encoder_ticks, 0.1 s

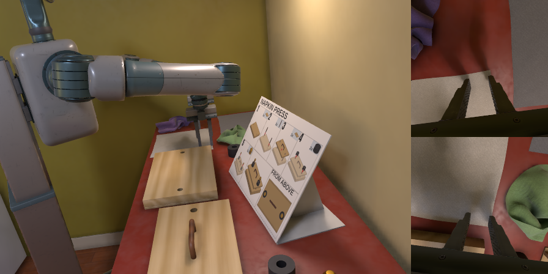R joints 79 13 -100 92 -102 78 -158, 574 12 25, 0 0 -100, 86 -51 0, 40. L joints 79 31 -96 76 83 -76 107, 698 216 25, 0 0 -100, 86 -51 -1, 40. Torso joints 755. Base. Camera -78 -1125 565, 47 81 -36, 83 -54 -14
2942,2200,916,3095,889,2941,245,40,2944,2397,953,2916,2992,1179,3262,40,755,0,0,2048

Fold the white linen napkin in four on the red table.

2939,2199,913,3092,884,2937,244,40,2939,2396,953,2914,2988,1184,3261,40,755,0,0,2048
